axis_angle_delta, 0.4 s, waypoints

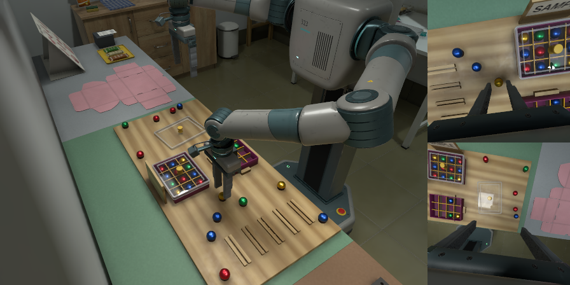R 500 -296 267, 0 0 -100, 0 -100 0, 128. L 624 159 62, 0 0 -100, 0 -100 0, 42. Base. Camera 965 698 791, -39 -66 -64, -85 53 -3

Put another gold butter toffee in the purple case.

right position: 0.0 0.0 0.0
left position: -0.1 0.0 -2.1; rotation: 0.29 -0.96 0.02 0.2
base: 0.0 0.0 0.0
